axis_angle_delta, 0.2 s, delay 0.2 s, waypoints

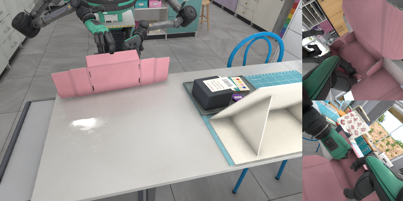R 447 -42 888, 26 5 -96, 74 63 23, 58, tips 15 10 124, 23 83 126, 6 84 125, -10 41 66, -21 39 60. L 516 82 856, 95 19 -25, -17 98 9, 0, tips 15 -39 123, 24 -52 125, 8 -50 124, -10 -43 56, -22 -42 51. Base. Camera 1272 -10 1284, -74 16 -65, 20 98 2

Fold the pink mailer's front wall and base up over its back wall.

right position: 4.5 2.1 6.0; rotation: -0.12 0.49 0.86 13.7; gripper: 5.7; thumb: 0.0 0.0 0.0; index: 0.0 0.0 0.0; ring: 0.0 0.0 -0.1; little: 0.0 0.0 0.0
left position: 0.2 0.0 -0.7; rotation: 0.11 0.95 0.28 1.3; thumb: 0.7 -4.1 -2.5; index: -0.6 2.2 -1.2; middle: -0.4 1.2 -0.7; ring: 0.0 0.0 0.0; little: 0.1 0.1 0.1
base: 0.0 0.0 0.0
